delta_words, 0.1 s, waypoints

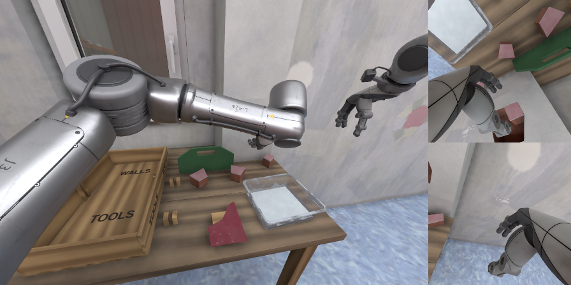R 455 173 456, -1 100 0, 24 0 97, 66, tips 12 10 134, 25 92 136, 7 92 135, -11 44 71. L 143 206 517, -15 16 98, -21 -97 13, 76, tips 11 -5 134, 26 -98 135, 7 -98 135, -11 -43 72. Base. Camera 1235, 0 45 89, 100 0 0

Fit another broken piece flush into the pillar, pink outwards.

R right 1 tipaway 0 open 1t500501500i500500500m500500500r500500499 L left 9 down 11 near 7 tipnear 14 ccw 3 tipright 11 open 1t500500500i500500500m500500500r500500499 B500500500
